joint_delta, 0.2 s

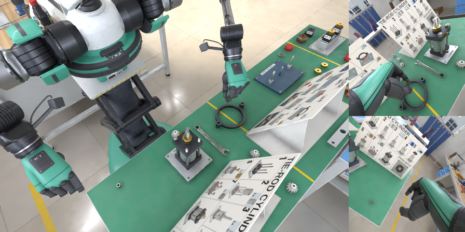R joints 123 97 -102 134 77 -71 34, 415 -319 214, -2 0 -100, 100 8 -2, 21, tips 15 21 124, 15 72 125, 6 43 74, -10 40 66, -21 39 59. L joints 114 84 -113 126 81 -46 23, 449 236 128, -5 -12 -99, -91 41 0, 1, tips 15 -35 124, 16 -58 125, 6 -45 63, -10 -42 56, -22 -42 51. Torso joints 234. Base. Camera 756 -223 733, -50 34 -80, 65 76 -8

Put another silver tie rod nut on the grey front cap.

R500500500500500501499500t500500500i500500500m500500500r500500500l500500500 L504401531522382444774499t501486496i502514495m500500500r500500500l501500500 B500500500
